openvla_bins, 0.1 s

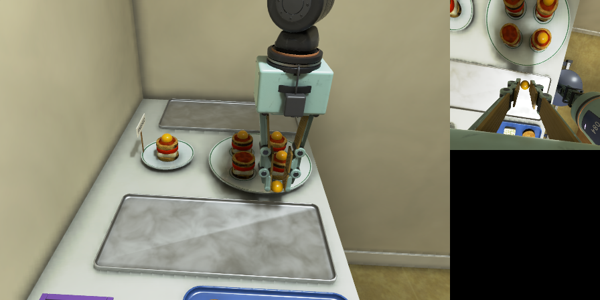R 108 57 686, -2 84 54, 100 3 0, 27. Camera 521, 3 -83 -55

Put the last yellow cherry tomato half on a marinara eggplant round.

120 115 141 128 128 128 38
